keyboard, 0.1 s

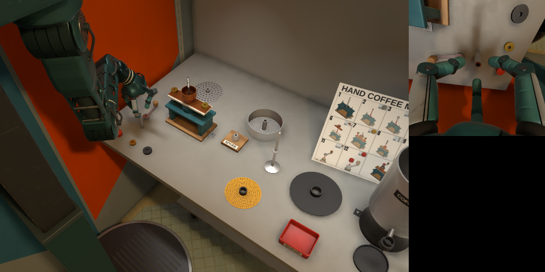R -272 915 948, 2 100 -1, -85 1 -53, 46, tips 0 -31 153, 27 16 152, -27 16 152. Base. Camera 1774, -2 75 66, 100 2 0

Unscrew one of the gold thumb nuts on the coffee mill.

> d15 r17 e2 l1
